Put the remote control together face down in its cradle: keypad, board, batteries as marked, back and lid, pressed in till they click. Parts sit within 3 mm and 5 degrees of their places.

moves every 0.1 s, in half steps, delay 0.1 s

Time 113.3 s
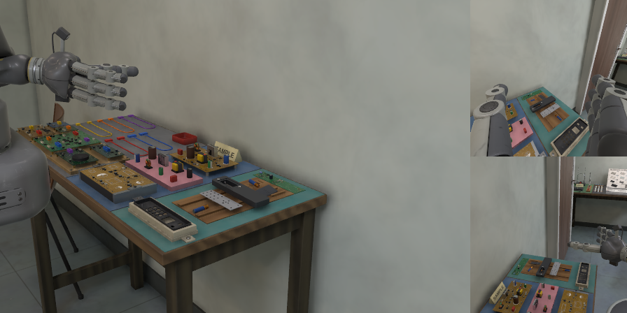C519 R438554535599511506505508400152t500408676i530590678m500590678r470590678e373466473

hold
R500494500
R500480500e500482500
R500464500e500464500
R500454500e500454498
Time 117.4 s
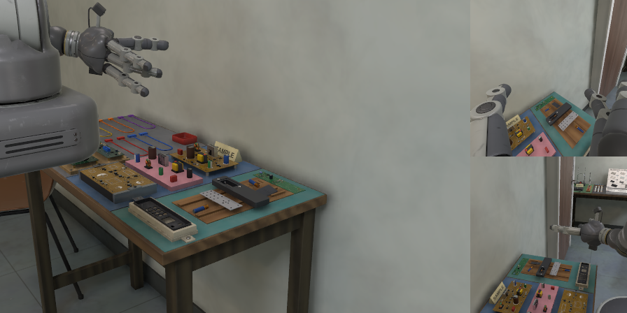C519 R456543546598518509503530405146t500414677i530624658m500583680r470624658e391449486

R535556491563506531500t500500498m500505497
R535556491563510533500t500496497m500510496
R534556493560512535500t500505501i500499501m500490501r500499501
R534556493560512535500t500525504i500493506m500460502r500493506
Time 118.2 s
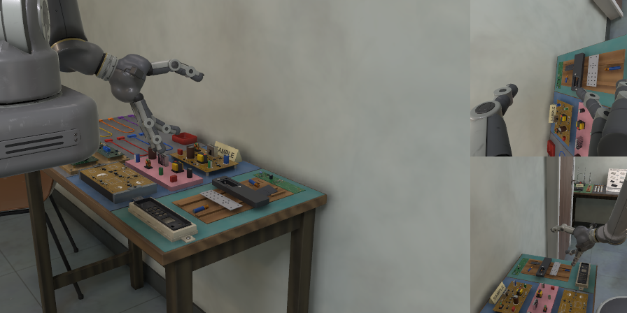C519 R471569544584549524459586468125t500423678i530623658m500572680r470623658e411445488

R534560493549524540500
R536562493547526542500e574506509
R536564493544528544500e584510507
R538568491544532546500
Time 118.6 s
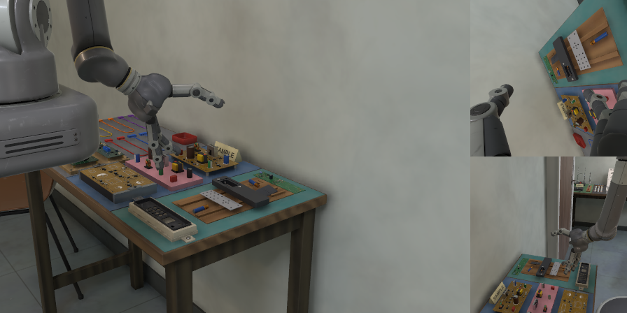C519 R478583542572563529433573510138t500418676i530624657m500580678r470624657e424446491

R540572492543536549500
R540572494541538549500
R540568494537538548500
R538564495536536546500
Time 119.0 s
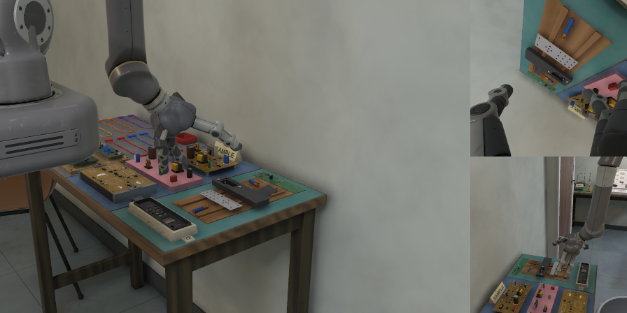C519 R486600541556576533422536550139t500418676i530624657m500580678r470624657e446451492

R536562495532536545500
R534558495526534542500
R527544497518526532500
R517528497512518523500
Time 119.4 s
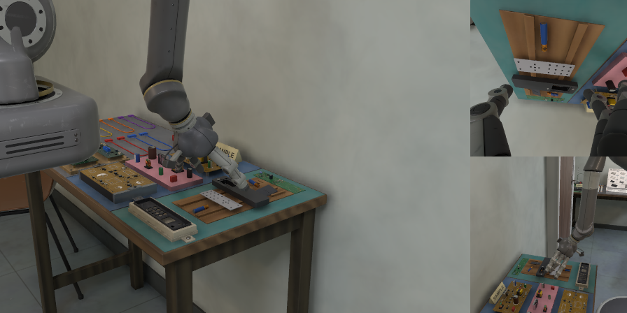C519 R493613540540584537433499575139t500418676i530624657m500580678r470624657e472460486

R508514500508508512500
hold
R502500500500500500500
hold
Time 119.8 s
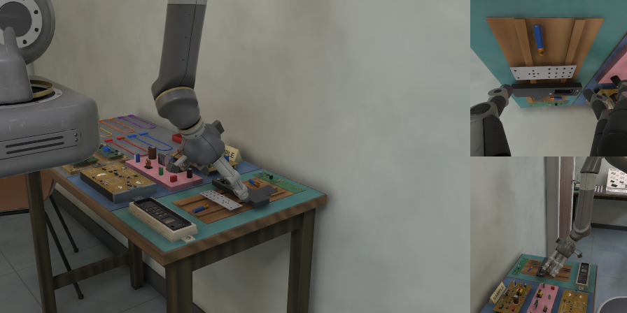C519 R495616540536585539438491578139t500418676i530624657m500580678r470624657e481464482

hold
hold
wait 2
R499506496495500503500
R498512491489500506500
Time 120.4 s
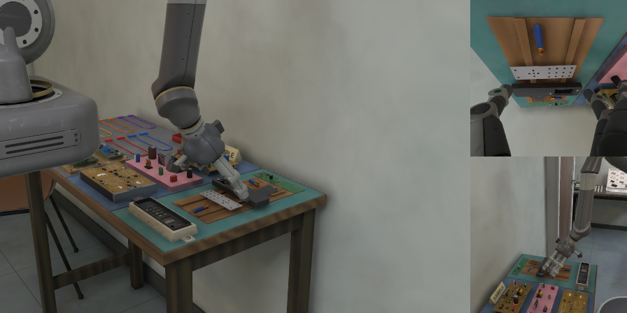C519 R495616540536585538438491578139t500418676i530624657m500580678r470624657e481464482

R494520489482502511500
R492528488479502512500
R493528493482502511500
R497522495486502507500
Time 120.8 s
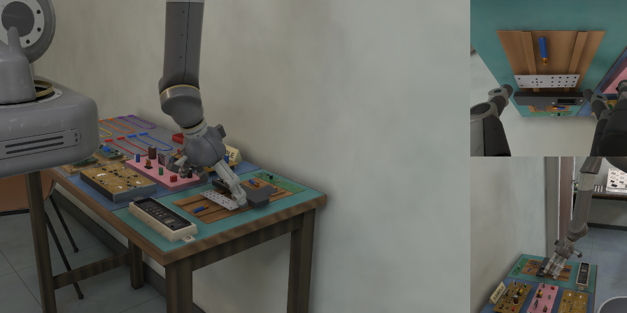C519 R494621537530591528439496579139t500418676i530624657m500580678r470624657e476464486

R498512498493500505500
R500508498
R500504498
hold
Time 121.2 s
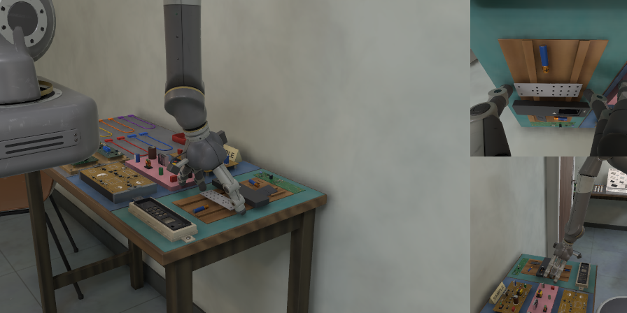C519 R493624537527594522440499580139t500418676i530624657m500580678r470624657e471466490

hold
Rt500507500m500496500
Rt500515500m500488500
Rm500488500
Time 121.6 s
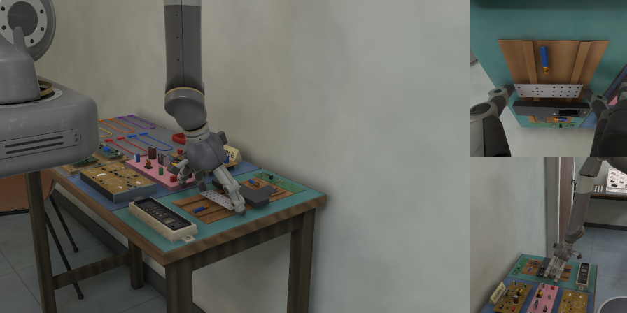C519 R493624536527594522440499580136t500419676i530624657m500579678r470624657e471466490

Rt500508500m500490500
Rt500495501i500499501m500496501r500499501
Rt500497501i500495505m500493502r500495505
Rt500499501i500493506r500493506
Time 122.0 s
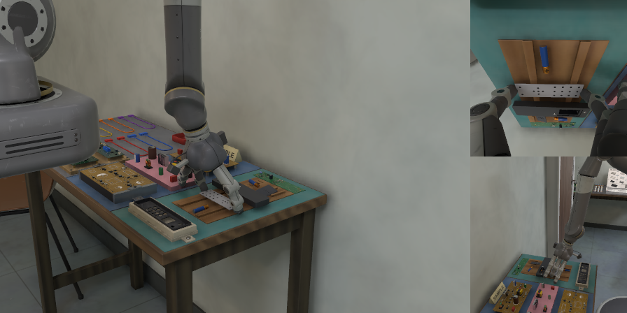C519 R493624536527594522440499580123t500426676i530624657m500573677r470624657e471466490

Rt500506501i500492506m500493501r500492506
Ri500493505r500493505
Ri500492506r500492506
Ri500492505r500492505
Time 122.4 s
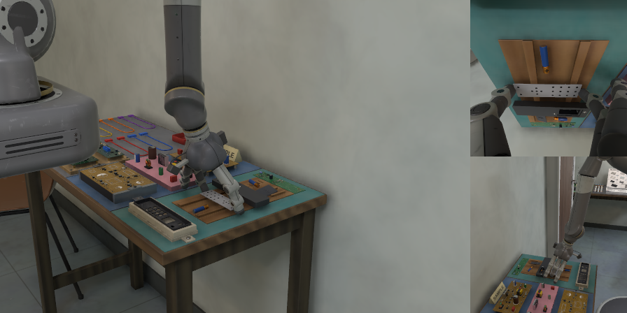C519 R493624536527594522440499580123t500424676i530615664m500570678r470615664e471466490

Rt500504501i500493505r500493505
R500496500
R500490500
R496478497t500505501e482478498
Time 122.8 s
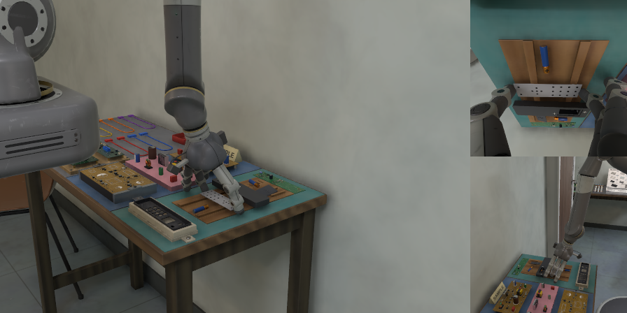C519 R493624536527594522440499580123t500424676i530608670m500570678r470608670e471465490

R489468492
R472460478
R452458464t500504500m500495500
R433468448m500496500
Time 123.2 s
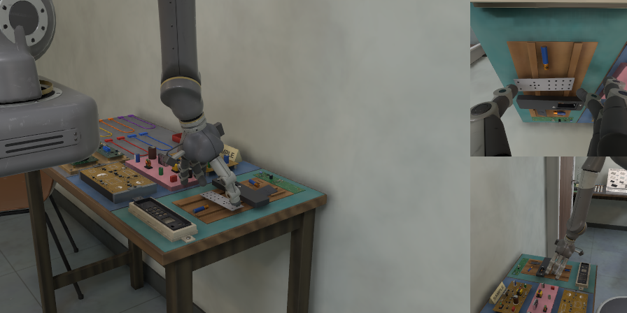C519 R490617534527594522440499580114t500428677i530607671m500565679r470607671e467459488

R435482448t500502499i500518486m500500499r500518486
R467494473t500503499
Rt500501500i500513489m500499500r500513489
Rt500501500i500505495m500501500r500505495
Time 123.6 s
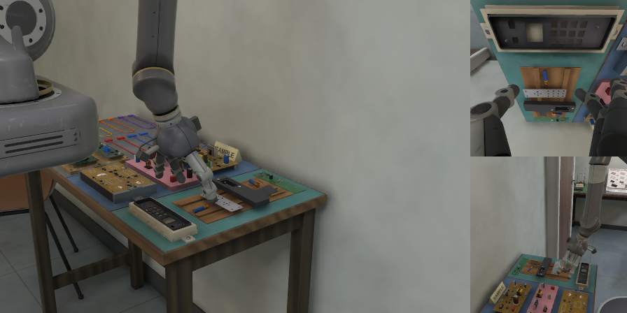C519 R478612525527594522440499580109t500431676i530619661m500563678r470619661e467453483

R502500500502500498500t500495500m500508500
R507498504507500495500t500487500m500517500
R520500512511498494500t500487500i500501500r500501500
R536506524516498491500t500491499i500500501r500500501
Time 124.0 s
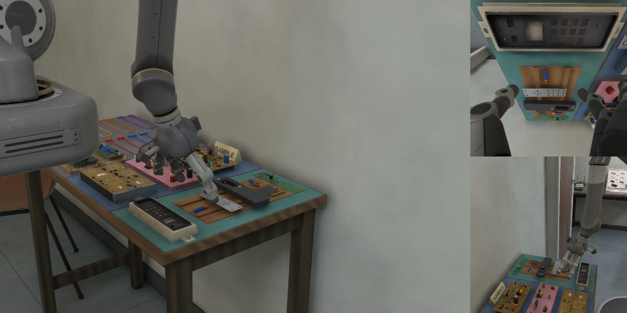C519 R479612525529593524440498580121t500427677i530624657m500571679r470624657e469453483

R546508534521498488500t500496499i500500501r500500501
R553510539518498489500
R553510539514498493500
R541510529t500499500i500501499r500501499
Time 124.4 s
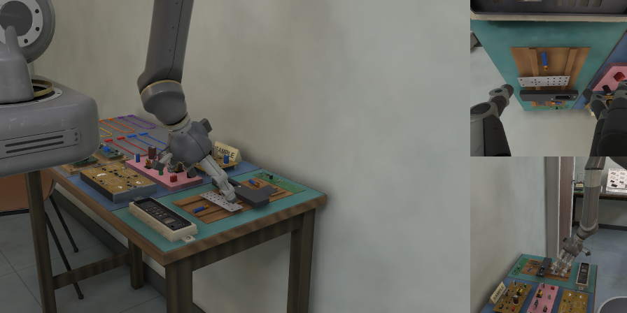C519 R489614533535587536438492578137t500419676i530624658m500580678r470624658e478460481

R525508517e503510505
R513502509500498500500e497502505
R502500502e500500502
hold
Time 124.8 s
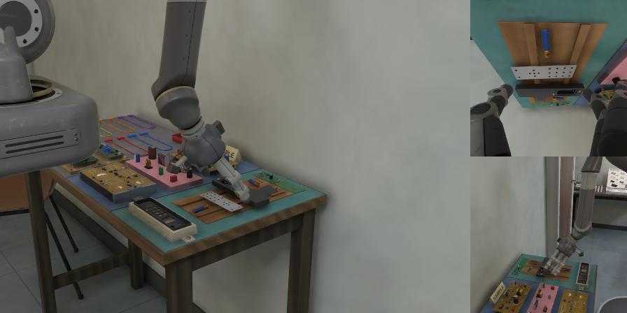C519 R495616537535585539437491577139t500418676i530623658m500580678r470623658e480463481

hold
hold
hold
hold
R499506496495502503500
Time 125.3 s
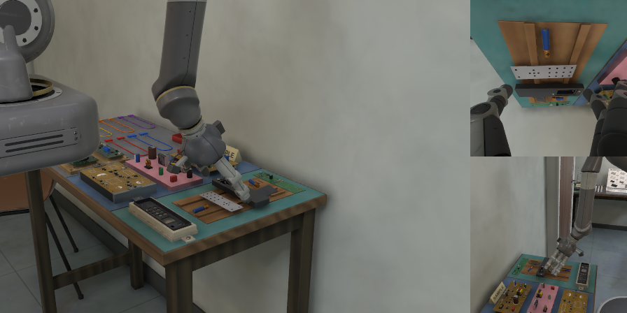C519 R495616537535585539437491577139t500418676i530623658m500580678r470623658e480463481

R497514493489502506500
R494524491482500509500
R492530488479502512500
R494528491483502513500
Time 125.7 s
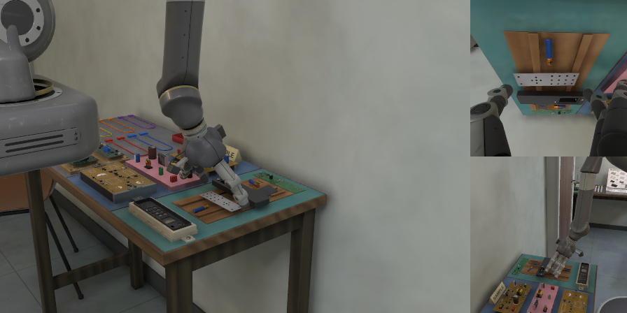C519 R494620535531590530438496578139t500418676i530623658m500580678r470623658e477463484

R497522495488502510500
R501514496
R500508500498500502500
hold
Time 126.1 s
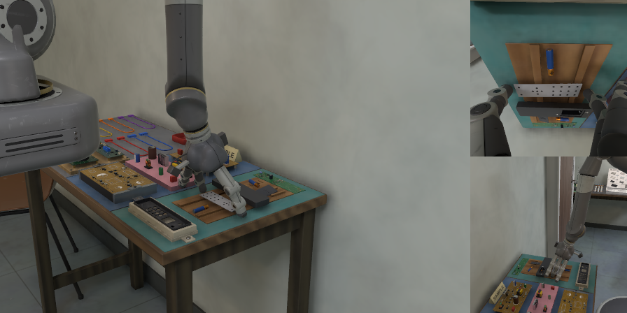C519 R493624534526594522439498579139t500418676i530623658m500580678r470623658e472465489

R500500500
hold
Rt500509500m500493500
Rt500513500m500489500
Rm500489500
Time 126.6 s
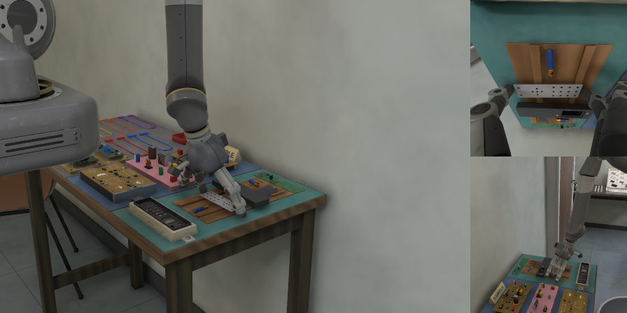C519 R493625534526594522439498579135t500419676i530623658m500578678r470623658e472465490

Rt500505500m500497500
Rt500496501i500500499m500496501r500500499
Rt500498501i500497503m500493501r500497503
Rt500501501i500495504m500491501r500495504
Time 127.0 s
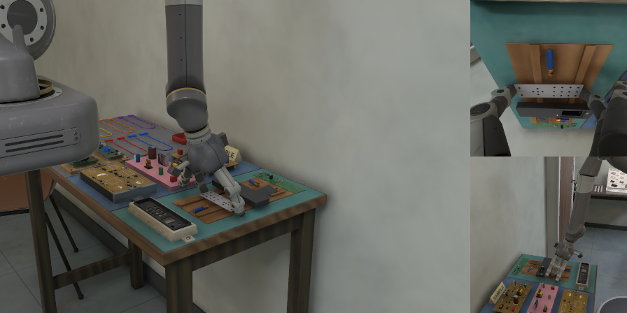C519 R493625534526594522439498579125t500424676i530621660m500572678r470621660e472465490

Rt500505501i500496503m500494501r500496503
Rt500506501i500496503m500494501r500496503
Rt500506501i500494504r500494504
Ri500494504r500494504
R500498500i500494504r500494504
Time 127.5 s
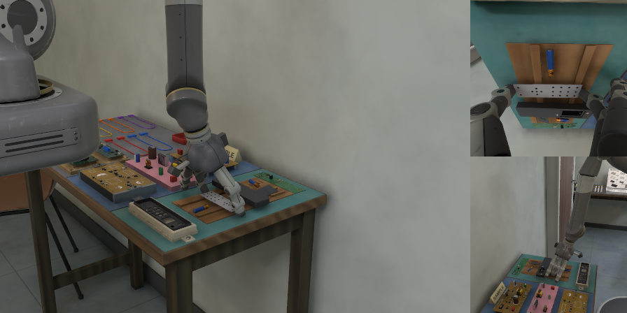C519 R493624534526594522439498579123t500424676i530615665m500570678r470615665e472465490

R500494500i500494504r500494504
R498486498
R495472495
R480464488
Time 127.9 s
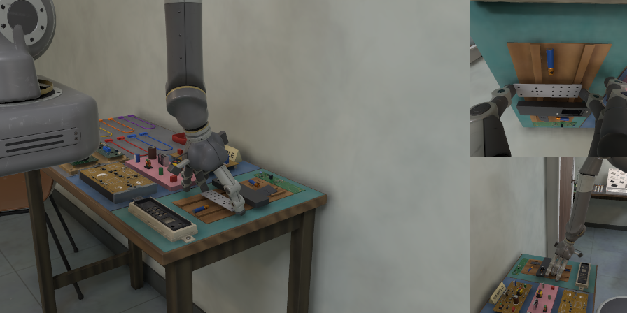C519 R493623534526594522439498579123t500424676i530608670m500570678r470608670e471464489

R462458474i500498501r500498501
R443464460e475458481
R423474446498502500500e479466483
R410488439e488480489
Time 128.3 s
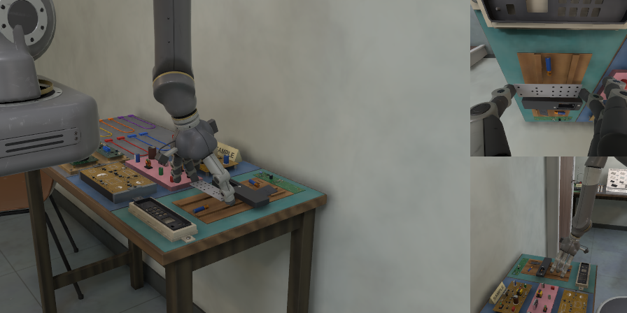C519 R485615528526594523439498579123t500424676i530606671m500570678r470606671e467455485

R409500437e492494498
R419510445e496508509
R437518457e498520518
R459524471500502500500e502526521
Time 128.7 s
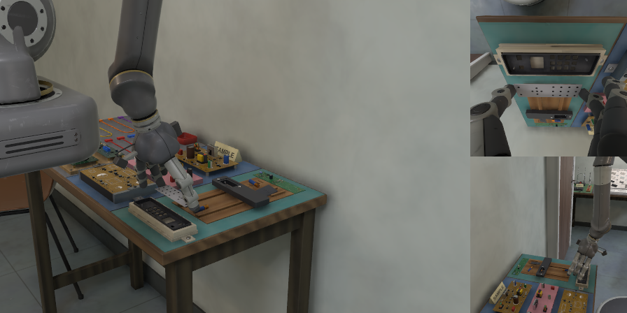C519 R466614515527594522440499580123t500424676i530605671m500570678r470605671e465453484

R478524485e507528518
R491520494e507520514
R498514498e504514509
R500508498
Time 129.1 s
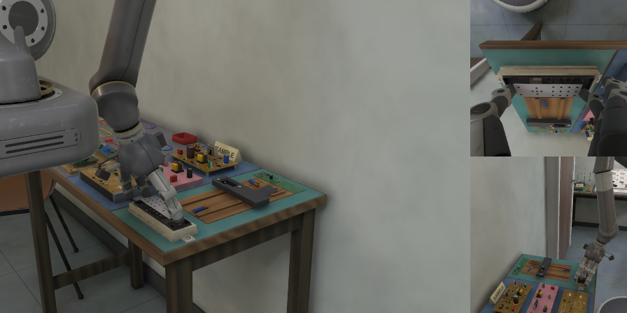C519 R460619511527594522440499580123t500424676i530605671m500570678r470605671e466458488

hold
hold
hold
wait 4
R500504500
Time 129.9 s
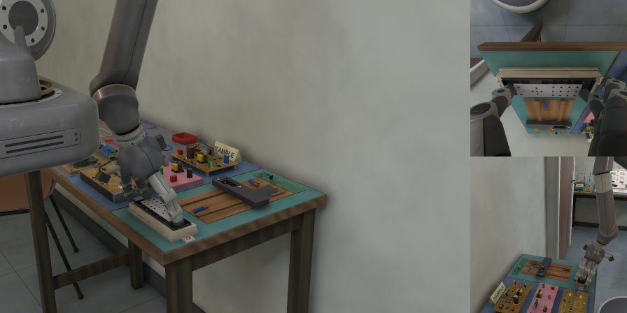C519 R460620511527594521440499580123t500424676i530605671m500570678r470605671e466459489

R498506500
R498506500498498500500
R500506502
R500504500500500500500
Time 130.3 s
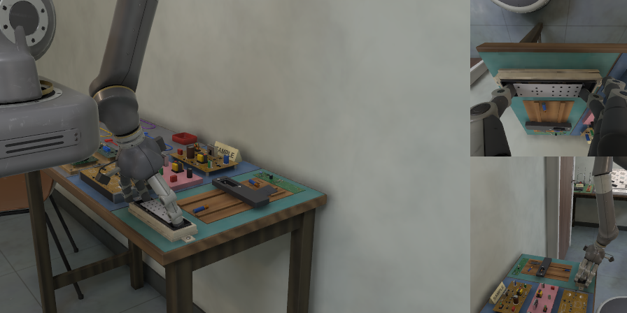C519 R460621511527594521439499580123t500424676i530605671m500570678r470605671e466460490

Rt500504500m500495500
Rt500501500m500498500
R500498500t500499500m500501500
R500496500t500498500m500501500
R500490500
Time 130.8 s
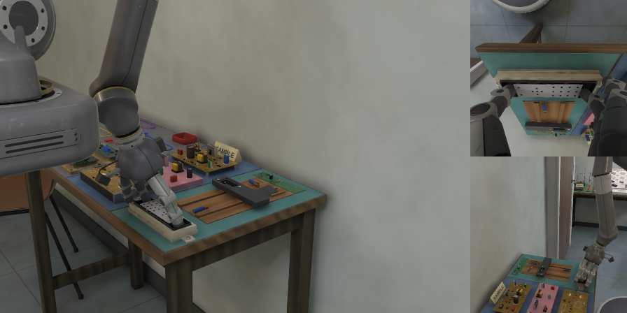C519 R460621511527594521440499580125t500424676i530605671m500572678r470605671e466461490

R500480500
R500472500t500504500i500519486m500496500r500520486
R500476500t500509500m500488500
R500482500t500508500m500488500
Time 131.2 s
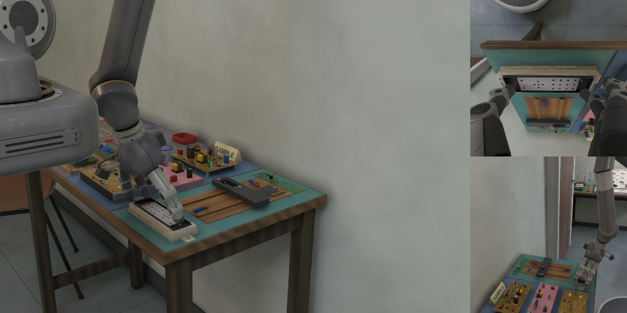C519 R460617511527594521440499580125t500424676i530609668m500572678r470610668e465457487

R500490500t500505500m500488500
Rt500504500i500502498m500488500
Rt500506500m500495500
Rt500509500m500495500
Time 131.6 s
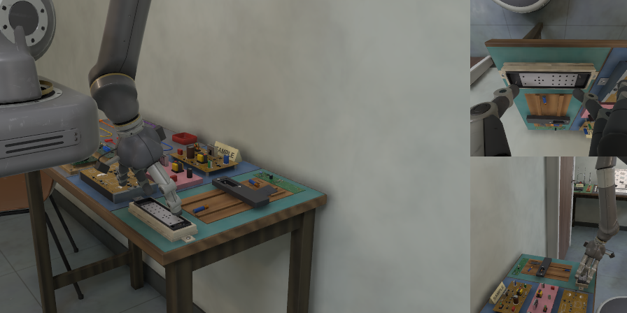C519 R460614511527594521440499580102t500431676i530624657m500556678r470624657e464454486

Rt500511500m500496500
Rt500511500
Rt500510500
Rt500499500i500499501m500496500r500499501
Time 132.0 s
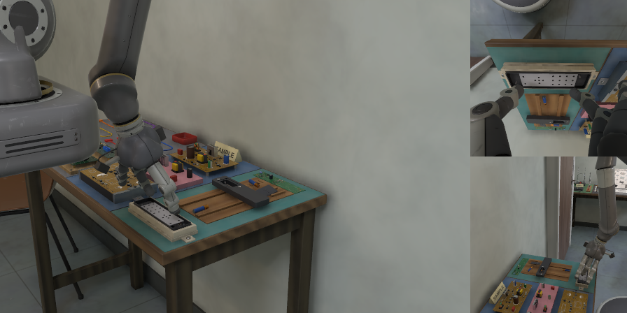C519 R460615511527594521440499580086t500441676i530624657m500551678r470624657e464454486

Rt500499500i500495504m500492500r500494505
Rt500503500i500501500m500500501r500500499
R500502500t500503500i500501500m500499500r500501499
R498510500500496500500i500502498m500504500r500504497
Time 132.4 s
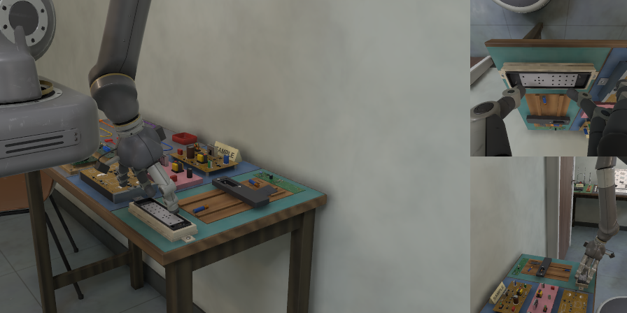C519 R460615511527594521440499580079t500443676i530622659m500546678r470621660e464454486

R496518499500492500500t500503500
R496520499500492500500i500501499
R498522500502494500500i500505496m500501500
R498516500i500505496
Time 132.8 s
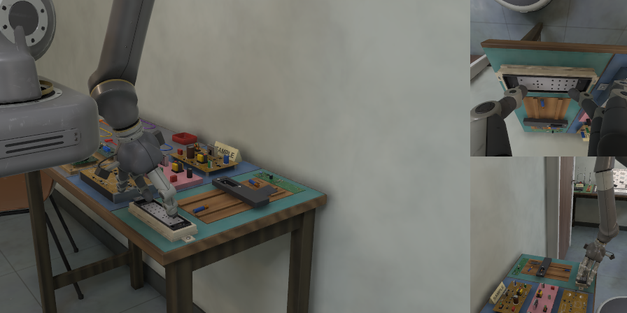C519 R459618511526594522436499577079t500447676i530620661m500549678r470625657e466457488

R498510498
R500506498500500500500
R498506498
hold
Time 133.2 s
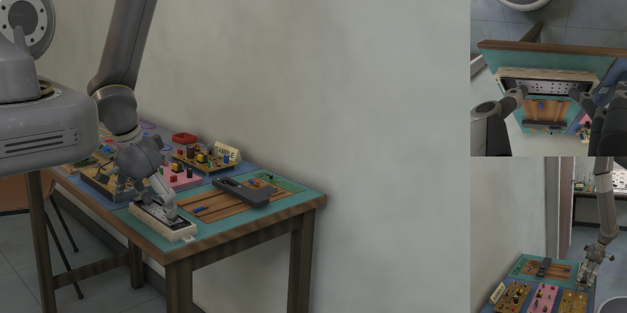C519 R459620511526594523435500576078t500448676i530624658m500549678r470625657e466460489

R499506496
R501506494
R501506494
R503506495500502502500
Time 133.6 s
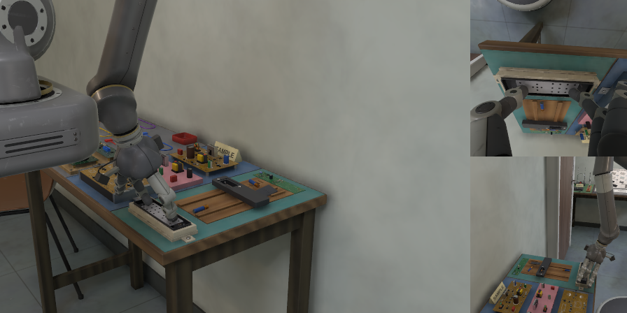C519 R459620511526594523435500576078t500448676i530624658m500550678r470625657e467460489

R503506495
R505506495
R505506495
R505506495
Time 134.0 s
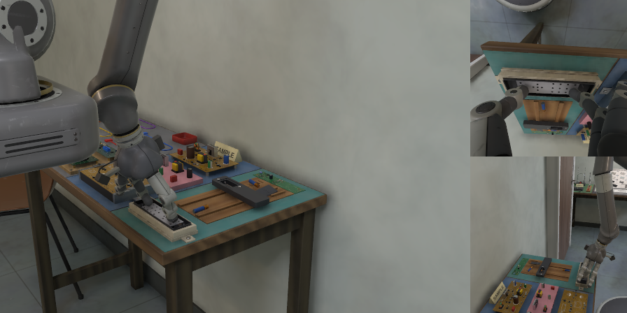C519 R459620510526594522436500577078t500449676i530624658m500551678r470625657e467460489

R506506493m500498500
Rt500499500
R503506495
hold
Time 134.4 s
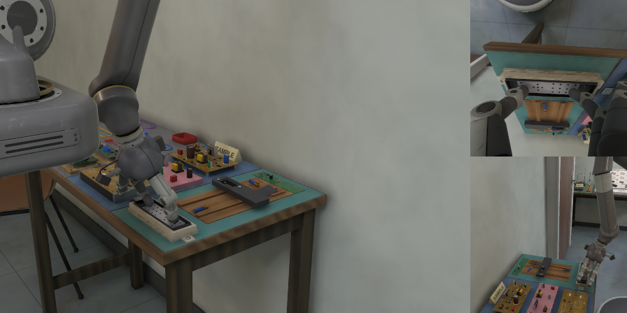C519 R460620509526594522436499577077t500449676i530624658m500549678r470625657e468460488

R502498500
R500492500m500501500
R500486500e489484494
R500476500e484472489
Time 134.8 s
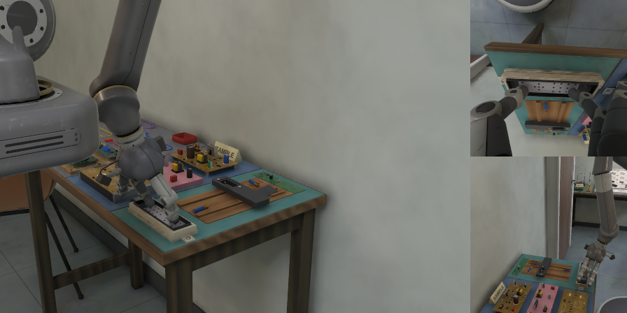C519 R460619509526594522436499577077t500448676i530623658m500549678r470625657e469460488

R500468500e485466483
R500472498e487470485
R500482500
R500492500
